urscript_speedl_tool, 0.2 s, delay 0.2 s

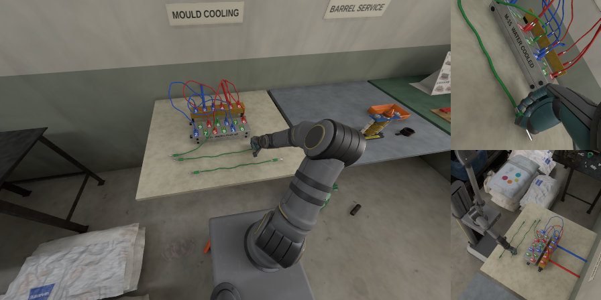R 169 655 537, 14 98 11, -41 -4 91, 7, tips 12 29 104, 21 49 106, 4 47 105. Base. Head -9 52. Camera 676, 0 78 62, 100 0 0

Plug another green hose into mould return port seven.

speedl(in_tool([0.002, -0.003, -0.009, 0.00, 0.00, 0.00]), a=5)
rq_move(255)
set_thumb([0.000, 0.000, 0.000])
set_index([0.000, 0.000, 0.000])
set_middle([0.000, 0.000, 0.000])
set_base([0.000, 0.000, 0.00])
set_head([0.00, 0.00])
